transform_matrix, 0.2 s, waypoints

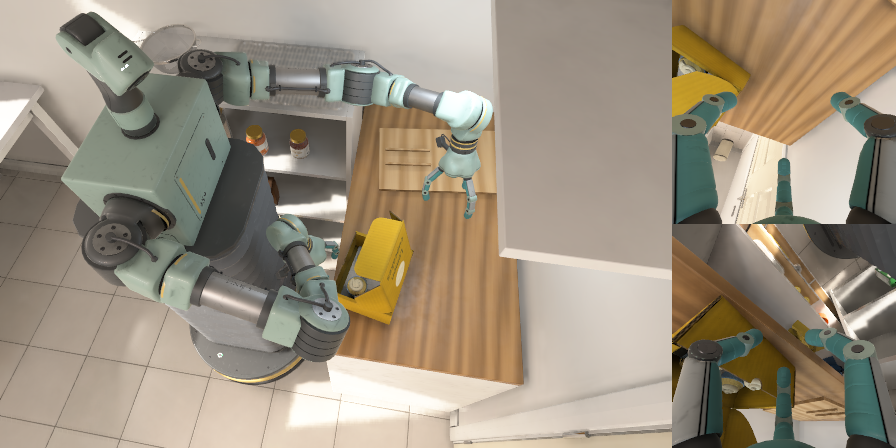R 345 -10 56, 29 15 -95, -29 96 6, 56, tips 0 -36 147, 31 18 147, -31 18 147. L 659 155 220, 8 -29 -95, 51 84 -21, 115, tips 0 66 147, 57 -33 147, -57 -33 147. Base. Camera 477 -448 1099, -10 48 -87, 99 17 -2
right matrix: -0.913 -0.288 0.289 0.345 -0.256 0.956 0.145 -0.010 -0.318 0.058 -0.946 0.056; gripper: 0.056; thumb: 0.000 -0.036 0.147; index: 0.031 0.018 0.147; middle: -0.031 0.018 0.147
left matrix: -0.857 0.508 0.084 0.659 0.467 0.835 -0.290 0.155 -0.218 -0.209 -0.953 0.220; gripper: 0.115; thumb: 0.000 0.066 0.147; index: 0.057 -0.033 0.147; middle: -0.057 -0.033 0.147
base: 0.000 0.000 0.000

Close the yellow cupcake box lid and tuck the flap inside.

right matrix: -0.913 -0.289 0.289 0.345 -0.257 0.955 0.145 -0.011 -0.318 0.058 -0.946 0.056; index: 0.031 0.018 0.146
left matrix: -0.863 0.494 0.102 0.675 0.445 0.841 -0.307 0.161 -0.237 -0.219 -0.946 0.202; gripper: 0.116
